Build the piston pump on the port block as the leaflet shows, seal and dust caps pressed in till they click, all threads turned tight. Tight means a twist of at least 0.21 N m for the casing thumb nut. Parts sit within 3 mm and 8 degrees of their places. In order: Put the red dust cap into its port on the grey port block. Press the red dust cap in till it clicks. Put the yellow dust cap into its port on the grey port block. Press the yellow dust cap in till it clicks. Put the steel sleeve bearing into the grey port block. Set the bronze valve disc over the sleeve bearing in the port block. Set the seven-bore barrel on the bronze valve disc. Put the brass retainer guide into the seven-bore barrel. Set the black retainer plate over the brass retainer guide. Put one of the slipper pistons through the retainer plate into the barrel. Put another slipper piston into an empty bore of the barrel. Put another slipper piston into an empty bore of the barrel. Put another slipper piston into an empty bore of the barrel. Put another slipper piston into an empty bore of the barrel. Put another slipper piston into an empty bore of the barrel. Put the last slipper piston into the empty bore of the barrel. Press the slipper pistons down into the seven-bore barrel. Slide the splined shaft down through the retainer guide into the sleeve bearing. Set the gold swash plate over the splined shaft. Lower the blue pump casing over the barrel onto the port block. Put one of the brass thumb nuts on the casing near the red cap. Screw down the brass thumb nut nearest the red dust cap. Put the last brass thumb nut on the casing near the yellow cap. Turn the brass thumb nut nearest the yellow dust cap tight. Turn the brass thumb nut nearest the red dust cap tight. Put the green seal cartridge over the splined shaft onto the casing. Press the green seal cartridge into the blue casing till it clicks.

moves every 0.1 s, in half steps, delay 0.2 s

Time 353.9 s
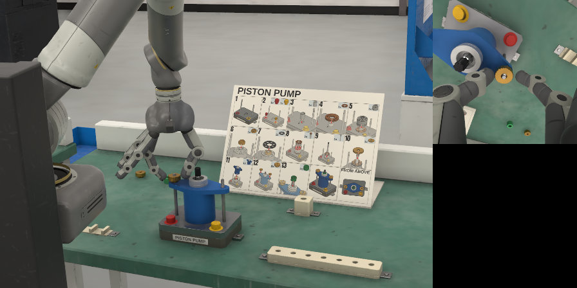C518 R468646652500600500400500492033t500471676i530620661m500527678r470624657e469513577

hold
Ri500505496
Rt500505500i500503497m500495500
Rt500506500m500494500
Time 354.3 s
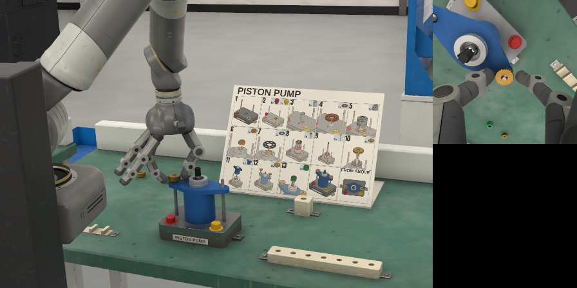C518 R468646652500600500403501474033t500471676i530622660m500527678r470625657e472515576

Rm500494500
Rt500502499m500498499
Rt500505498i500498502m500493497r500498502
Rt500509497i500493506m500487495r500493506
R499500498500508500500t500511496i500493506m500484494r500493506
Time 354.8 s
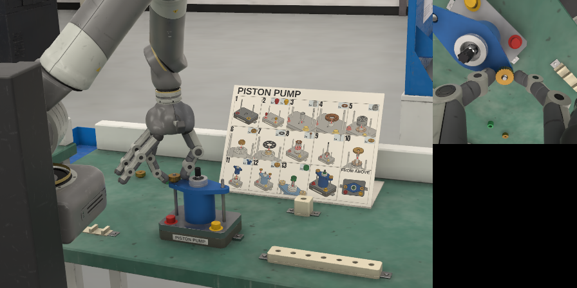C518 R468646652501600500403501475027t500474677i530624657m500524679r470624657e471515576

R500500500500544500500i500492506m500485495r500492506
R498500501500582500500i500492506r500492506
R498498501500600500500i500492506r500492506
R498498501501604502500i500492505r500492505e474484515
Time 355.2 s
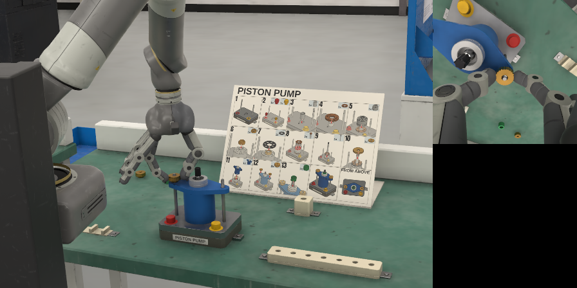C518 R468646653501600500400501498024t500475676i530616664m500522678r470616664e470514577

R500500500501604502500i500492505r500492505
R500500500500604500500i500492505r500492505
R500500500500604500500i500492505r500492505
R500498500502604499500i500492504r500492504e474486515
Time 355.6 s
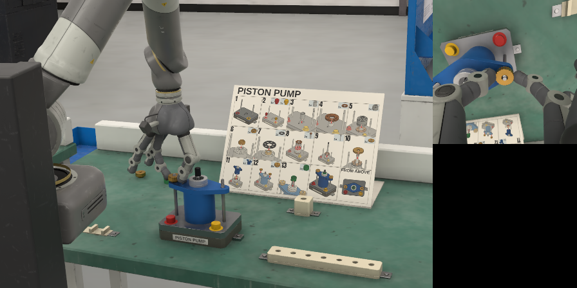C518 R468647653500600500428500569024t500475676i530606670m500522678r470606670e464510581

R500498500502604499500
R500498500501604502500
R500498500501604502500i500497501r500496501
R502498499500604500500
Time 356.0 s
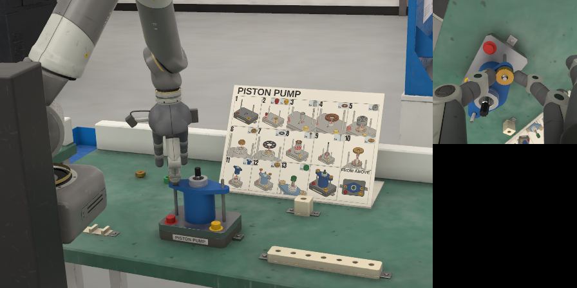C518 R468646653501600500499500600024t500475676i530597675m500522678r470598675e457506585

R502498499500604500500e476492514
R502498499500604500500
R501498497500604500500
R502498499500596500500
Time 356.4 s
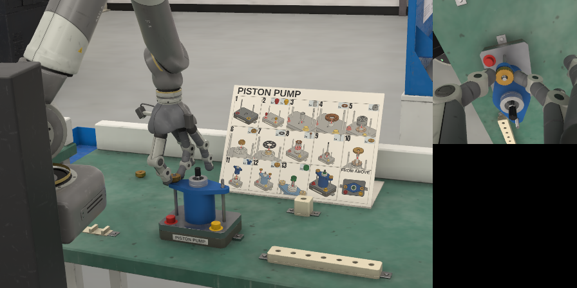C518 R469647653500600500571500570024t500475676i530595676m500522678r470594676e451504589

R502498499500560500500
hold
R502498499499502498500
hold
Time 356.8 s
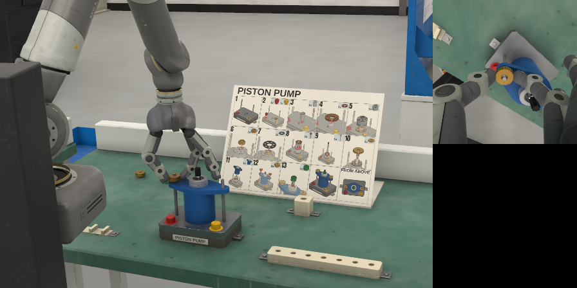C518 R469647653500600500598500521024t500475676i530595676m500522678r470594676e447503591

hold
Rt500508498m500489497
Rt500503499m500496499
Rt500499500m500501500
Rt500498500m500502500
Rt500497500m500503500
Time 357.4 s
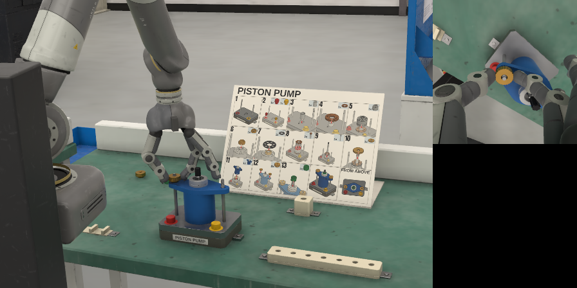C518 R469646653501600500598499521026t500474676i530595676m500522678r470594676e446503592

Rt500496500m500504500
Rt500493500i500514493m500507500r500514493
Rt500495500i500520489m500506500r500517491
Rt500497500i500522486r500521488
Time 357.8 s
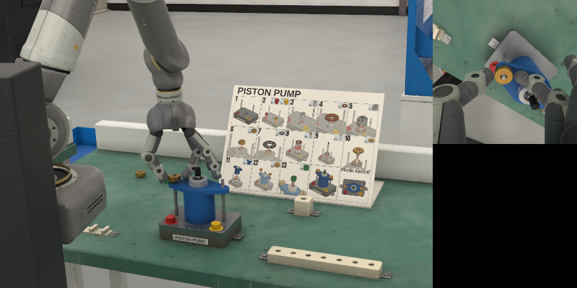C518 R469646653501600500598499521033t500470676i530595676m500526678r470594676e446503592

Ri500515489r500514491
Ri500510492r500512491
Ri500506495r500508493
R498498501i500504497r500506495
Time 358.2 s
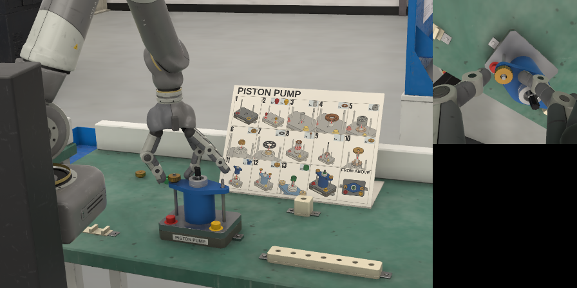C518 R469646653501600500598499521042t500466676i530619661m500531678r470617663e446503592

R497484503
R494470513i500501499
R487472542501496502500e502502504
R476484574501490502500e518514527
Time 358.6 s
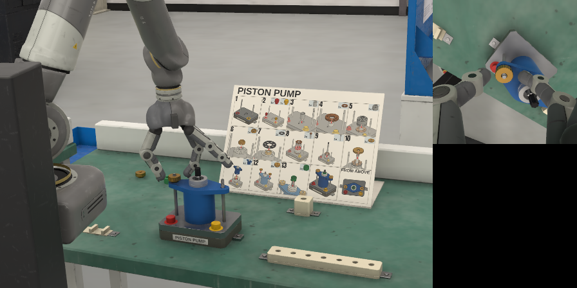C518 R469644653501600500598499521042t500466676i530625657m500531678r470624657e445502591

R473496593500486500500e523524547
R470500601500484500500
R467502600500482500500
R469506599500482500500
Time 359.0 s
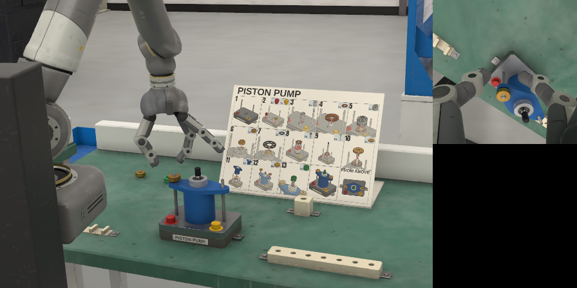C518 R463641670500600500596500529042t500466676i530624657m500531678r470624657e447504596

R470510601502480499500
R469510599502480499500
R469512599502480499500
R471516598502478499500e508554568
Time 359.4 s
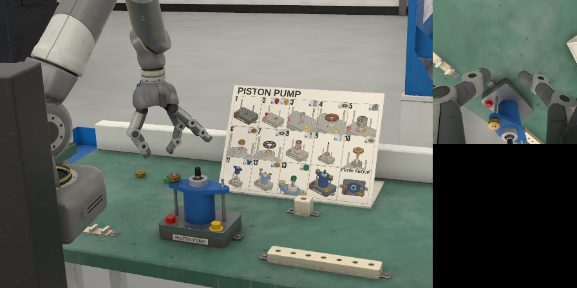C518 R456642692500600500590500543042t500466676i530624657m500531678r470624657e451513611

R471520598502480499500e506560569
R470522596502482499500
R468524597502482499500
R470530596502484499500
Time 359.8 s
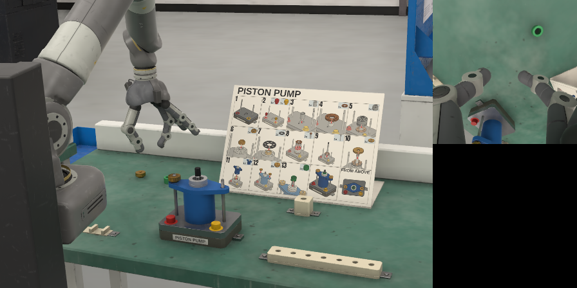C518 R450646713500600499583500556042t500466676i530624657m500531678r470624657e452525627

R473538593502486499500
R473544589502488499500
R475556581
R478566569502498499500
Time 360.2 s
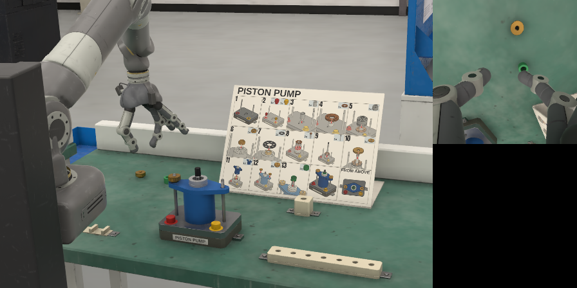C518 R443654734500600499575500566042t500466676i530624657m500531678r470624657e448541643

R486566546
R496554523
R499530509
hold
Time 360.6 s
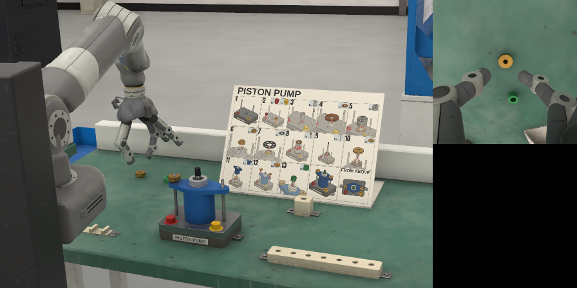C518 R439667747501600499574501567042t500466676i530624657m500531678r470624657e440560655

hold
hold
R501520497503500501500
R499538498e513520501
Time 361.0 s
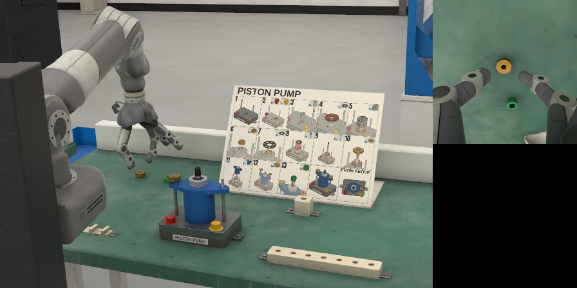C518 R439670748501600500574500567042t500466676i530624657m500531678r470624657e440563656

R499542498501500502500
R501530502
R500516500
hold
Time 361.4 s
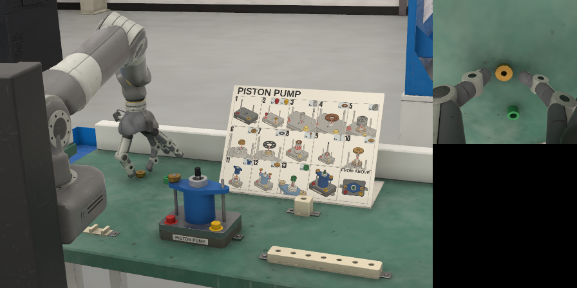C518 R439677748500600501574500567042t500466676i530624657m500531678r470624657e442567657

R500500500
hold
Rt500505500m500495500
Rt500506500m500494500
Rt500506500m500494500
Rt500506500m500494500
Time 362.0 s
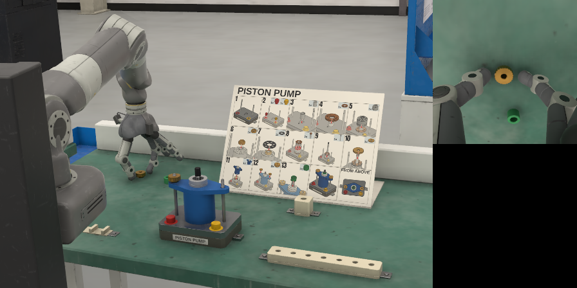C518 R439678748500600501574500567041t500467676i530624657m500530678r470624657e442568657

Rt500506500m500494500
Rt500506500m500494500
Rt500503499m500496499
Rt500506497i500496504m500490496r500496503
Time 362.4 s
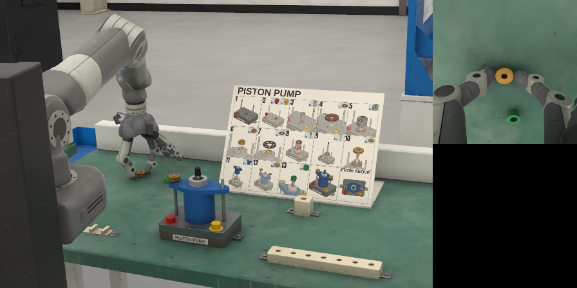C518 R439678748500600501574500567028t500473676i530624657m500524679r470624657e442568657

Rt500509496i500493506m500485494r500493506
Rt500510496i500493506m500484494r500492506
R499498498t500511497i500492506r500492506
R503488492500498500500t500510497i500492506r500492506
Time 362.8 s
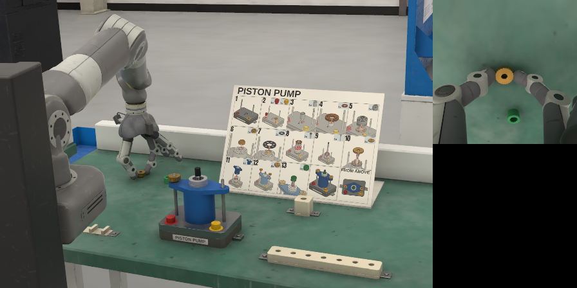C518 R439678748500600501574500567025t500474676i530622660m500522678r470621660e442568657

R511474480500494500500i500492506r500492505
R526464457500488500500i500492505r500492505
R536460434500482500500i500492505r500492505
R543456420500476500500i500493504r500492505
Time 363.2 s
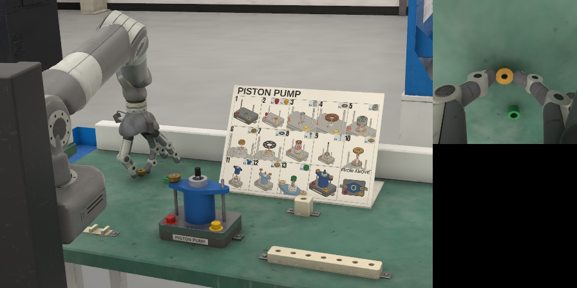C518 R439676746500600501573500569024t500475676i530612667m500522678r470611667e443564655

R545456415498472501500i500493504r500492505
R545456415498468501500i500494503r500491504
R543458416498464501500
R545458415498462501500i500496502m500484494r500496502e541444430
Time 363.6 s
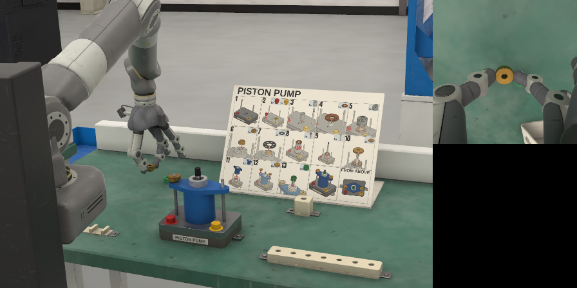C518 R448667729500600501560499580024t500475676i530603673m500522678r470601673e453547644

R545458415497460499500e538450429
R547460414497460499500i500497501
R545460415498458501500
R545460415498458501500i500498501
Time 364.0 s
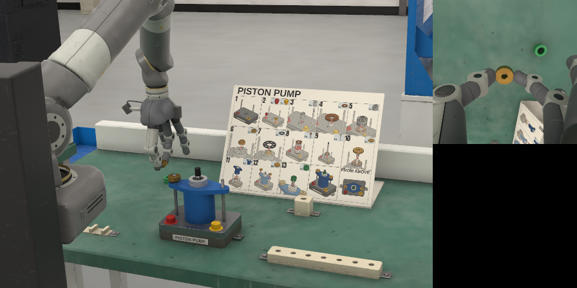C518 R459657711500600501534499594024t500475676i530598675m500522678r470595676e462533628

R547462414498458501500
R547464414496458500500
R547464414496458500500
R547464414498460501500e508470419
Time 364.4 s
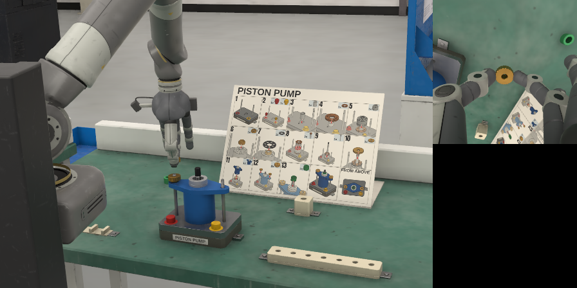C518 R469649692500600502503498600024t500475676i530596676m500522678r470595676e466523610

R549466413498462501500
R549468413498464501500
R547470414498466501500
R548474411498470501500
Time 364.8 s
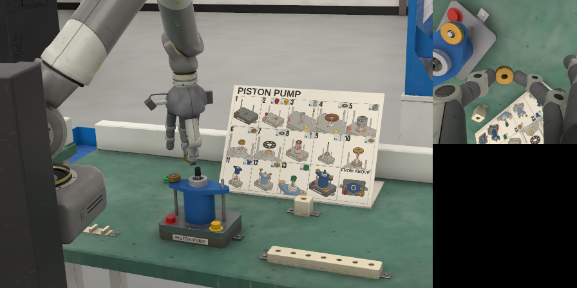C518 R479641673500600501472499596024t500475676i530595676m500522678r470595676e467515592

R548480411498474501500
R547492414498484501500e490488439
R542502423497492499500e495494450
R531518442
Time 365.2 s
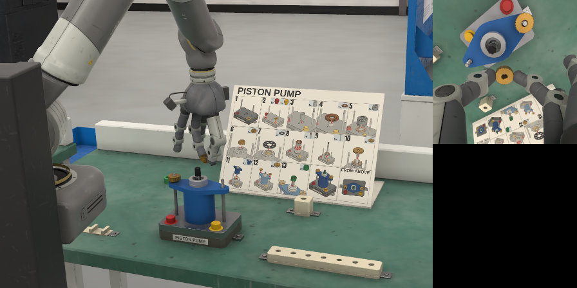C518 R490636653500600501450499587024t500475676i530595676m500522678r470595676e464510576

R518528469
R506520489
R501506497500500500500
hold
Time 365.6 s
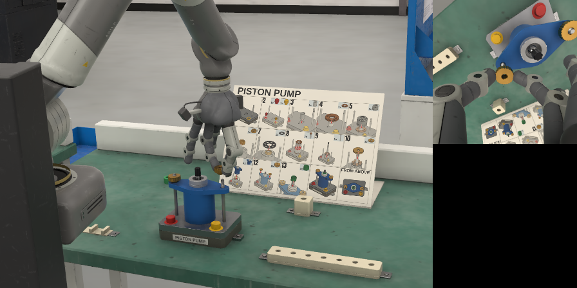C518 R497639640500600500447500585024t500475676i530595677m500522678r470595676e465510569

hold
R502512504
R503524503
R503526501
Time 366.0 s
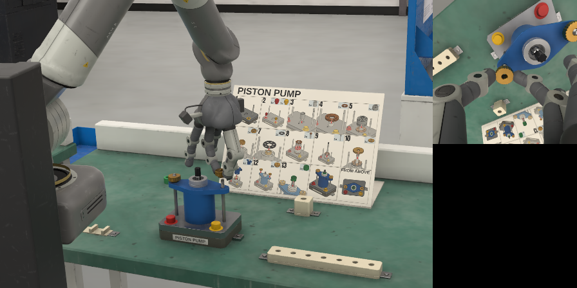C518 R497640640500600500447500585024t500475676i530595677m500522678r470595676e465510568

R500522500
R498512501
R500504500
hold
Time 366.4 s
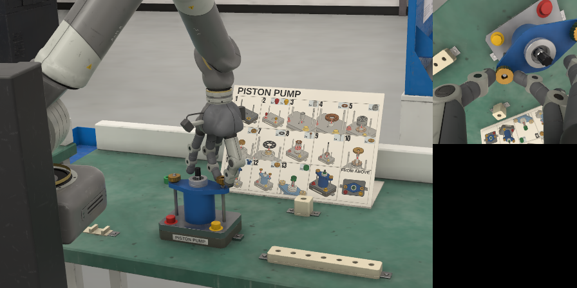C518 R497645640500600500447500585024t500475676i530595677m500522678r470595676e469512570

hold
R499500498500544500500
R499500498500590500500
R497502499500606500500e479486523
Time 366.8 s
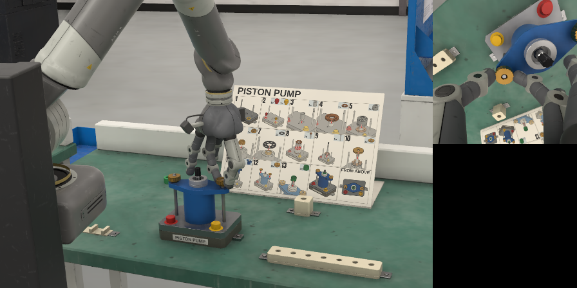C518 R497645640500600500451500587024t500474676i530595677m500522678r470595676e469512570

R499502498500606500500
R499500498500606500500
R499500498500608500500
R499502498500610500500e481490523
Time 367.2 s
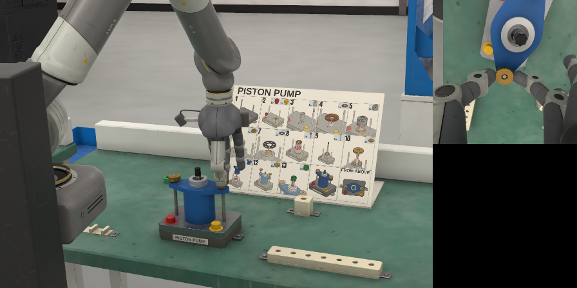C518 R497645640500600500527500596024t500475676i530595677m500522678r470595676e464509575

R500502500500610500500
R500500500500610500500
R500500500500612500500
R500502500502610499500e482494518
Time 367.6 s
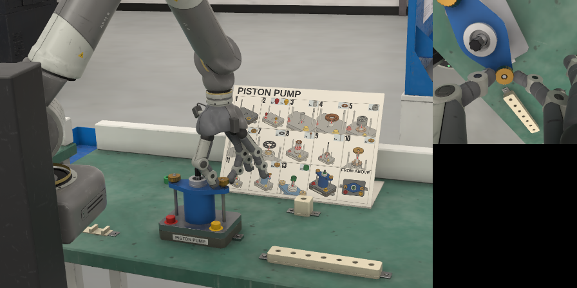C518 R497645640500600500590500544024t500475676i530595677m500522678r470595676e459507581

R500500500502610499500
R500500500500610500500
R500502500500610500500
R500500500500610500500e486496519
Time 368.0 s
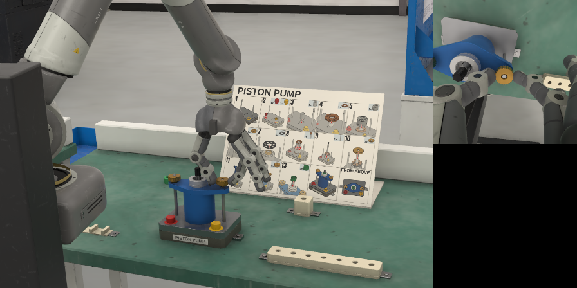C518 R497645640500600500592500461024t500474676i530595677m500522678r470595676e455505586

R500500500500610500500
R500502500500610500500
R500500500499610498500
R500500500499610498500e483498518
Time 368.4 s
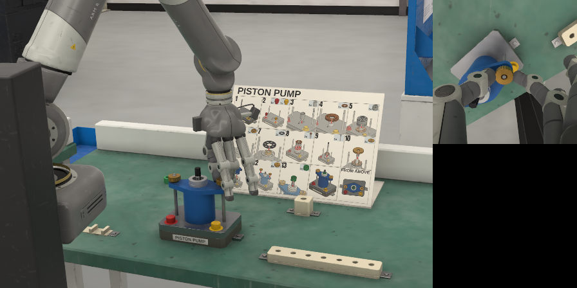C518 R497646640500600500532500405024t500474676i530595677m500522678r470595676e451504590

R500502500500610500500
R501502497500608500500
R501500497500572500500
R499500498500528500500
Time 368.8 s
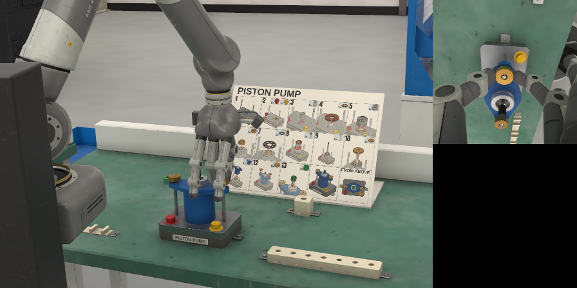C518 R497646640500600500451500413024t500474676i530595677m500522678r470595676e447504595

hold
hold
R501498497t500509498m500487496
R501494497500490500500t500504499m500494498
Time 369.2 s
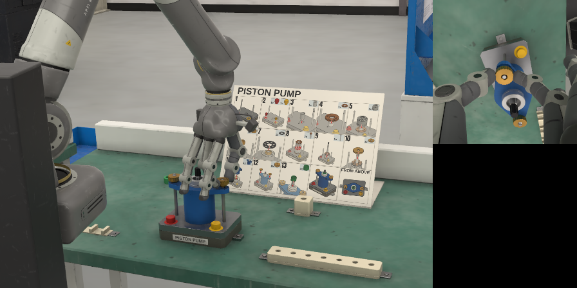C518 R497646640500600500432500426024t500474676i530595677m500522678r470595676e445504597

R501492497500454500500t500499500m500501500
R501492497500414500500t500498500m500502500
R500494500500396500500t500497500m500503500e514498477
R500498500500394500500
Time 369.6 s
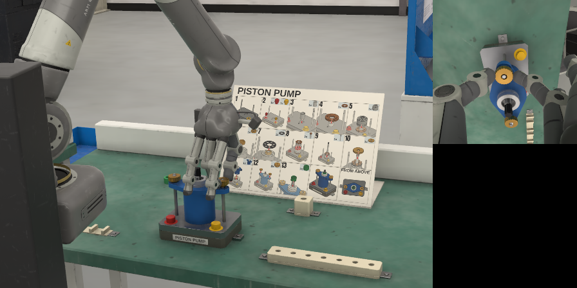C518 R497645640500600500452500412027t500473676i530595677m500523678r470595676e445504596

R500500500500396500500i500502499m500503500r500502499
R501500502500396500500t500500499i500513493r500513493
R500500500500394500500i500517491r500517491e519504477
R500500500500392500500i500516490r500516490
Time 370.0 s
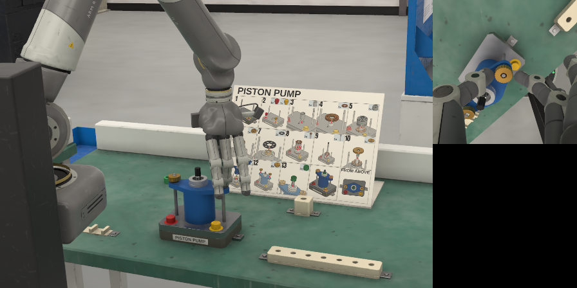C518 R497644640500600500530500405032t500470676i530596676m500526678r470596676e448503591

R500500500500390500500i500516488r500515489
R501500502500390500500i500511491r500513490
R500500500498390501500i500512490r500510492e523506476
R500500500498390501500i500508493
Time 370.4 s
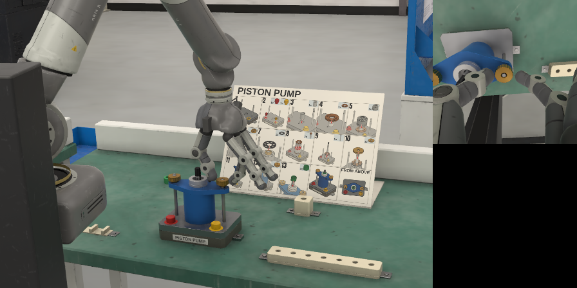C518 R497644640501600500591499458033t500471676i530614666m500527678r470616664e452504587

R500500500500390500500
R499500503500390500500i500505496r500501499
R498500501500390500500r500501499e523510476
R500500500498390501500i500503497
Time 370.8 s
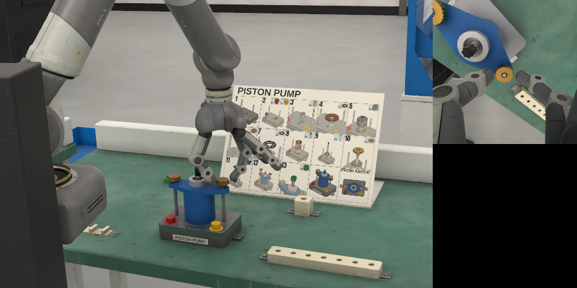C518 R497644640501600500592499540033t500471676i530621660m500527678r470624658e456506582

R500500500498392501500
R498500501500390500500e524512473
R498500501500390500500
R501504497498392501500
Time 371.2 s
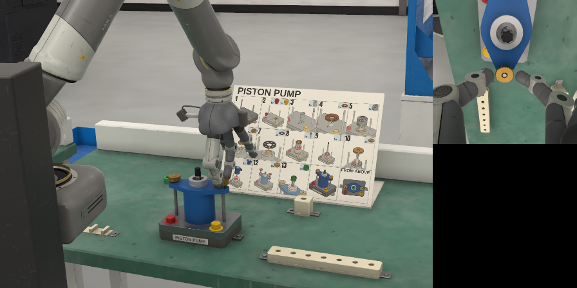C518 R497644640501600500531500595033t500471676i530625657m500527678r470624657e461507577

R500510500498392501500
R499510503500424500500e525518481
R500504500500468500500
hold
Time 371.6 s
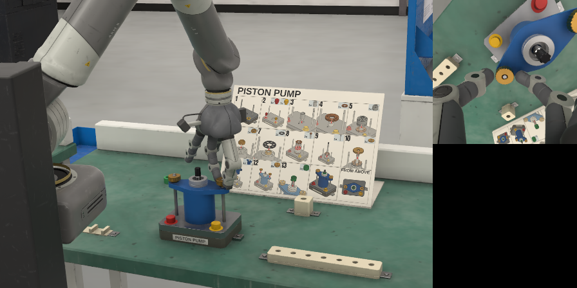C518 R497645640500600500452500588033t500471676i530625657m500527678r470624657e467511572

hold
Rt500501500m500498500
Rt500504500m500495500
Rm500495500
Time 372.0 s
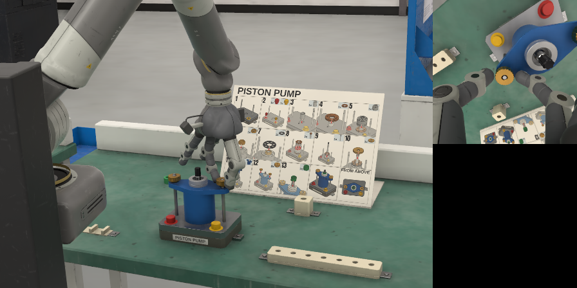C518 R497646640501600500446500584033t500471676i530625657m500527678r470624657e468512571

Rt500504500m500495500
Rt500499500m500498499
Rt500503499i500498502m500493498r500498502
Rt500507498i500493506m500488496r500494505
Rt500509497i500493506m500485495r500493506
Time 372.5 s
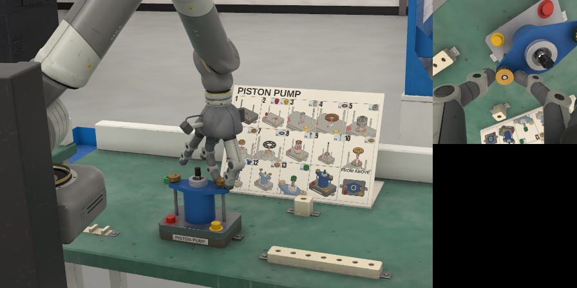C518 R497646640501600500447500585027t500473676i530625657m500524678r470624657e468512571

R499500498500502500500t500509497i500492506r500492506
R500500500500532500500t500509497i500492506m500485495r500492506
R500500500500574500500i500492506r500492506
R500500500500600500500i500492505r500492505
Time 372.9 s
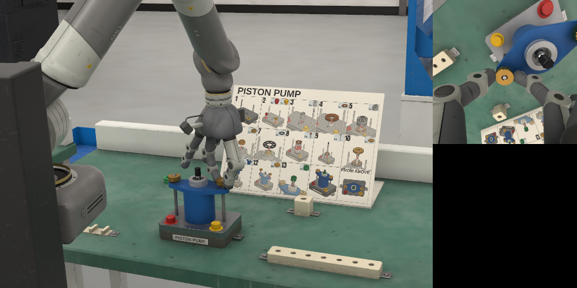C518 R497646640501600500450500586025t500475675i530616664m500522678r470616663e468512571

R500500500500606500500i500492505r500492505
R500500500500606500500i500492505r500492505e480488521
R500500500502606499500i500492505r500492505
R499500498502610499500i500492504r500492504
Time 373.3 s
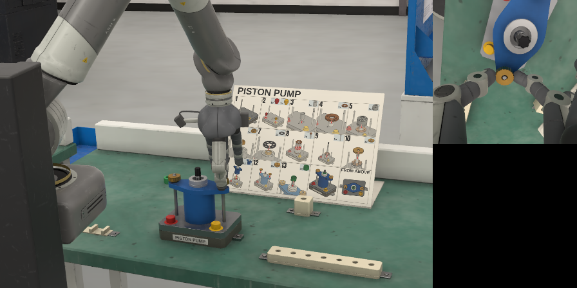C518 R497646640500600500522500598024t500475675i530607670m500522678r470607670e464509576

R499500498500610500500r500493503
R501500497500610500500r500495502e482492520
R501500497500610500500i500496501r500496502
R499500498500610500500
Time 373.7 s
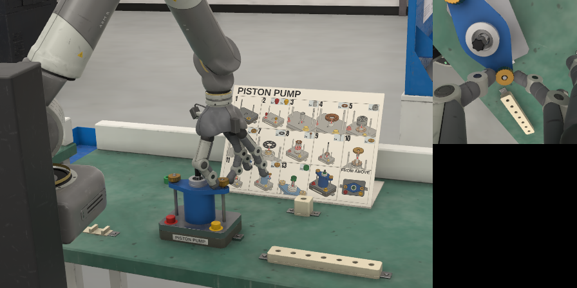C518 R497646640500600500587500549024t500475675i530598675m500522678r470597675e459507581

R499500498500610500500
R499500498502610499500
R499500498502610499500e483496518
R499500498500610500500
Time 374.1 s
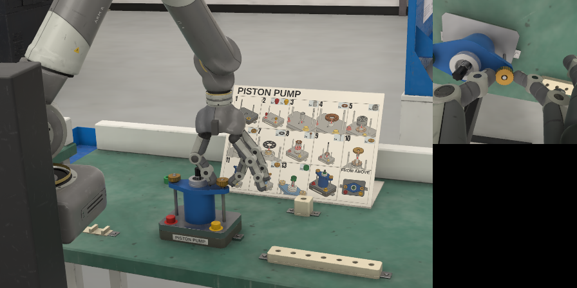C518 R497646640500600500595500468024t500475675i530594676m500522678r470594676e455505586

R499500498500610500500
R499500498500610500500
R499500498500610500500e485498517
R500500500500610500500
